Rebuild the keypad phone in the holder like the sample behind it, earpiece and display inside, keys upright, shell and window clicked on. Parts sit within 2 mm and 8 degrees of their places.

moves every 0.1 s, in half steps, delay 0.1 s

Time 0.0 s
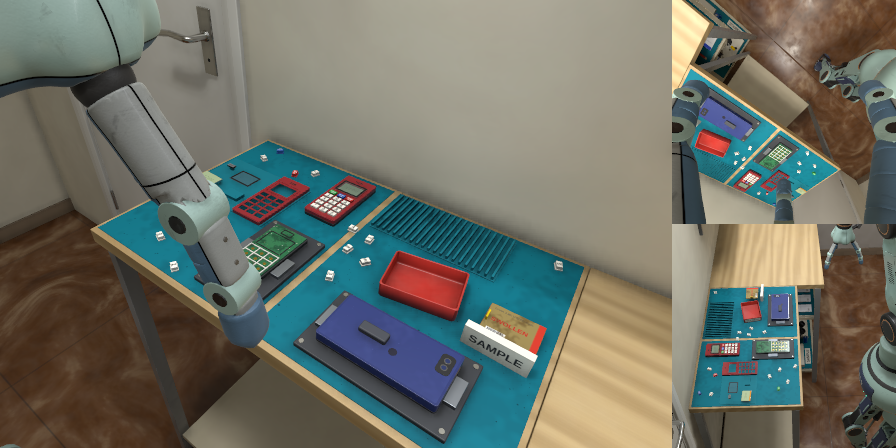C537 R473533287499600499410500543142t500418647i571541647m429541647e396442312

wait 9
Rt500501500i499500500m501500500
R500506500t500512500i490494500m510494500
R500510500
R500508500t500511500i491495500m509495500
Rt500507499i491495499m509495499
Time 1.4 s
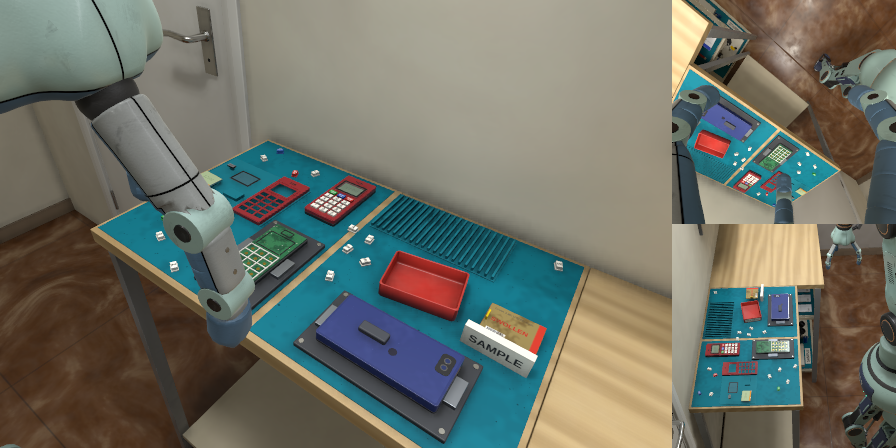C537 R473534287499600499410500543126t500429647i562535647m438535647e396442312

Rt500506500i491495500m509495500
Rt500505500i491495500m509495500
Rt500506500i490494500m510494500
Rt500507500i490494500m510494500
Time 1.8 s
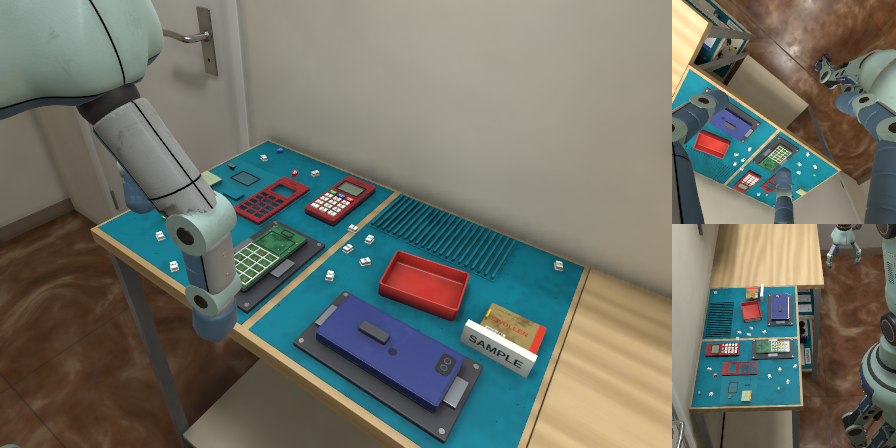C537 R473535287499600499410500543107t500436647i552530647m448530647e396442312

Rt500508500i490494500m510494500
Rt500508500i490494499m510494499
Rt500508500i490494495m510494495 B500499500
Rt500508500i490494491m510494491 B501496498
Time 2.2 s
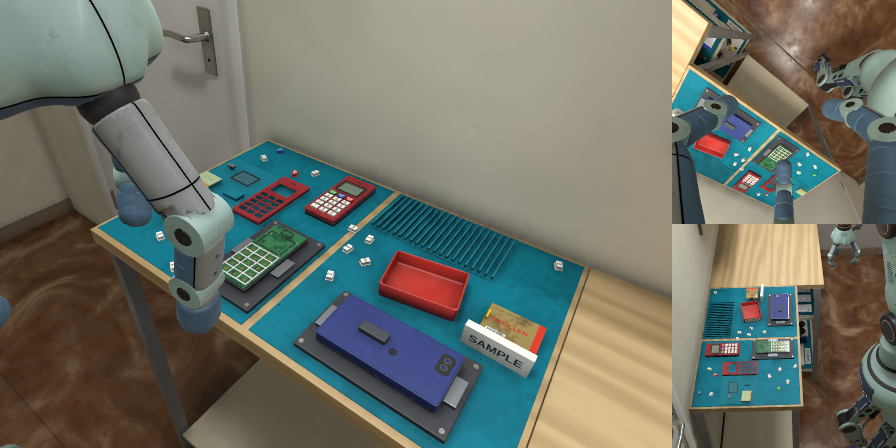C537 R473535287499600499410500543082t500446647i540523646m460523646e396442312

Rt500508500i489494487m511494487 B502491495
Rt500511495i490494490m510494490 B503485492
Rt500512491i491495494m509495494 B504480490
Rt500512489i491495498m509495498 B505475488
